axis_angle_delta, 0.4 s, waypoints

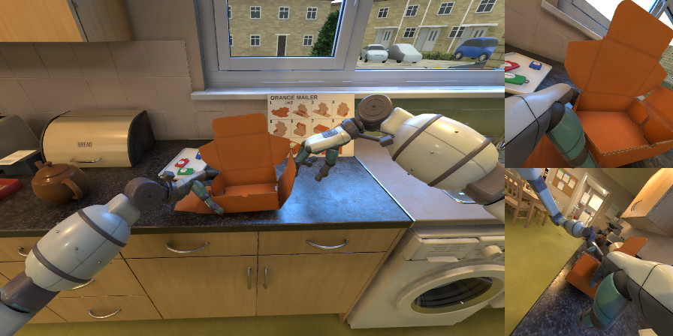R 736 -178 123, 0 22 -98, -2 98 22, 38, tips 21 17 153, 21 97 155, 9 54 93. L 746 99 30, -3 -84 -54, -100 4 -1, 119, tips 20 19 147, 29 -142 143, 7 -138 151. Base. Head 0 34. Camera 228 0 490, 83 0 -56, 0 -100 0

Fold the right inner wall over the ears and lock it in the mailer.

right position: -0.1 3.1 -0.6; rotation: 1.00 0.05 -0.01 8.4; gripper: 4.0; thumb: 0.0 0.0 0.0; index: 0.0 0.4 -0.1; middle: 0.0 0.0 0.1
left position: 0.0 -0.6 -0.5; rotation: 1.00 -0.03 0.09 5.5; thumb: 0.0 -2.3 0.6; index: 0.0 0.8 0.3; middle: -0.1 1.5 0.2
base: 0.0 0.0 0.0
head: -0.1 0.0
